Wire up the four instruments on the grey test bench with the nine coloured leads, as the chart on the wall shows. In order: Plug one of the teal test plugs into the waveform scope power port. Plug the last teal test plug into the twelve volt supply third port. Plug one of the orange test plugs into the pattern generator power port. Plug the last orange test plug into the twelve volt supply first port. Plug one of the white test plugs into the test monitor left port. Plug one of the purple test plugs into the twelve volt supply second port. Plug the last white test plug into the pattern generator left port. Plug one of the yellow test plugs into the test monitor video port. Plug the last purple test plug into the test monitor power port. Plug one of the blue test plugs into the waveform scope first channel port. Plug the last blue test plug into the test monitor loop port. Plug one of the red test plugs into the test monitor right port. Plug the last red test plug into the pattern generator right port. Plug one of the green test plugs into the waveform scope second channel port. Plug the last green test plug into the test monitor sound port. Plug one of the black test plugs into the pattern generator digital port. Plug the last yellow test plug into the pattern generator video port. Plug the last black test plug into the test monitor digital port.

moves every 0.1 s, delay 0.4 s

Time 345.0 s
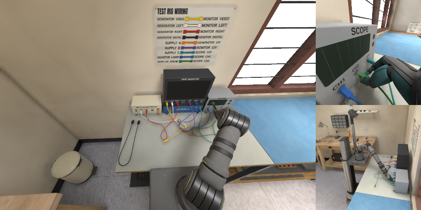C545 R622667400488576564599501517002t514529605i513549605m506538553e571585310 E497545

R500500501t501514495i502487495
Rt501515494i502485494
Rt501517494i503483494
Rt501518493i503483493
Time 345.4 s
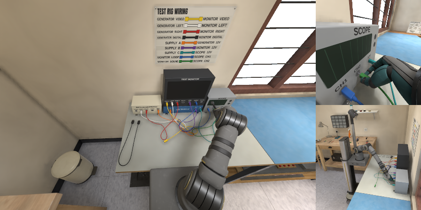C545 R622667400488576564599501517001t514530604i514549605m506538553e570585310 E497545

hold
R499500501i504482492
hold
hold
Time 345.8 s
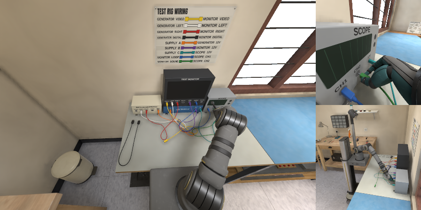C545 R622667400488576564599501517001t513530604i513549605m506538553e570585311 E497545

Rt503521491i497478489
R495501502t506532482i498469480
R495501503499499500500t508535479i500466477
R495501504i505466477
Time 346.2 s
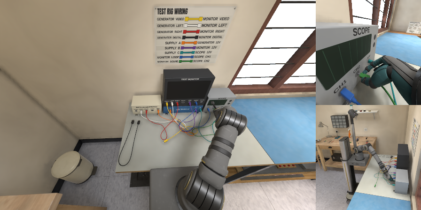C545 R622667400489576565599501516000t513530604i522548605m506538553e570585311 E497545

R496501505i507467478
R496501506
R497501506
R497501507
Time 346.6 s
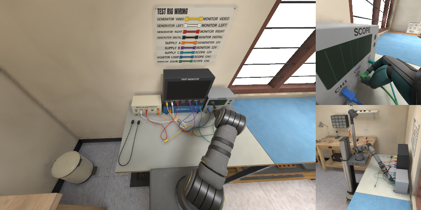C545 R622667401489576564599500517000t512531604i514549605m506538553e569585311 E497545

R497501507
R496501507
R496501507
hold
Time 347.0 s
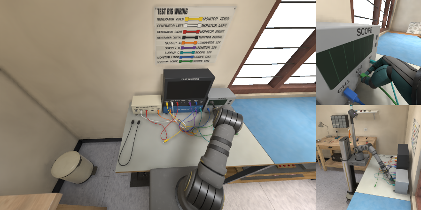C545 R621667402489576564599501517000t513531604i513549605m506538553e568586313 E497545

hold
hold
R495501507
R494501508
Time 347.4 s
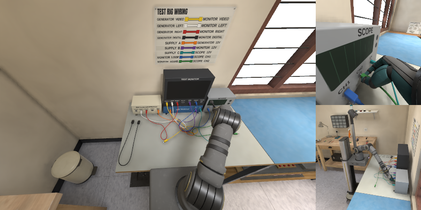C545 R621667403489576564599500516000t513531604i513549605m506538553e567586314 E497545

R494501509
R494501510
hold
Rt506534479
hold
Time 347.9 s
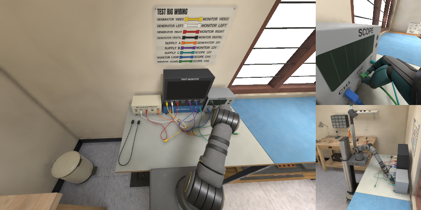C545 R621667403489576564599500516000t513531604i513549605m506538553e566587314 E497545

hold
hold
R494502508
hold
